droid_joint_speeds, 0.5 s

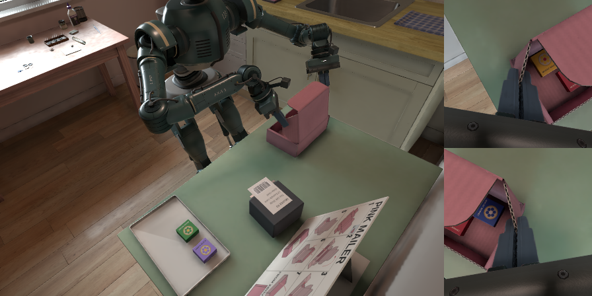R joints 77 38 -76 112 58 -72 32, 515 -64 154, 50 30 -81, 64 -76 12, 2. L joints 47 46 -37 114 59 -83 4, 519 184 154, 49 -31 -81, -65 -75 -11, 2. Torso joints 358. Base. Camera 915 -695 783, -53 46 -71, 70 71 -7

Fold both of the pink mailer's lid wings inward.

[-0.06, -0.23, -0.09, 0.13, -0.55, -0.37, 0.94, 1.00, -0.16, -0.10, -0.06, 0.30, -0.65, -0.11, 0.88, 1.00, 0.001, 0.000, 0.000, 0.000]
